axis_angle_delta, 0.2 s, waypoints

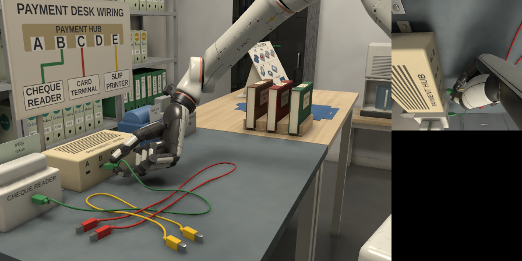R 715 237 920, 32 93 -19, -27 -10 -96, 0, tips 22 62 176, 22 91 178, 9 64 89, -14 61 79, -31 59 72. Base. Camera 21 728 1223, 65 -71 -27, -74 -68 0

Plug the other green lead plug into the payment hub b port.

position: 0.5 0.2 -0.1; rotation: 0.27 0.78 0.56 1.2; gripper: 0.0; thumb: 0.0 1.0 -0.3; index: 0.1 -1.1 -0.3; middle: 0.0 0.0 0.0; ring: 0.0 0.0 -0.1; little: 0.1 0.0 0.0
base: 0.0 0.0 0.0
